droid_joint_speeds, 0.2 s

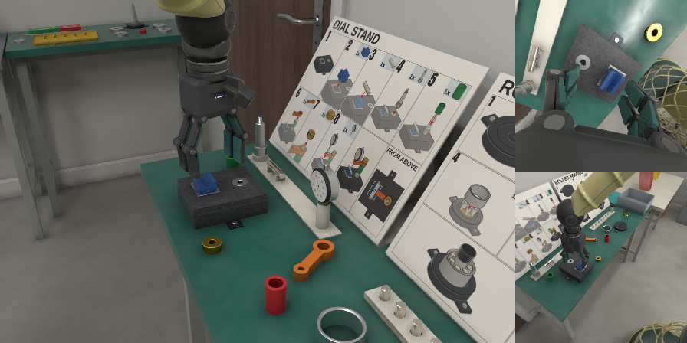R joints 142 8 28 105 -31 -47 120, 709 -45 92, 0 1 -100, -98 -18 0, 76. Torso joints 487. Camera 450 -730 460, 39 79 -48, 89 -45 -1

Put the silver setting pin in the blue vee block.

[-0.42, 0.19, 0.44, -0.54, -0.47, -0.50, -1.63, 0.32, -0.002]
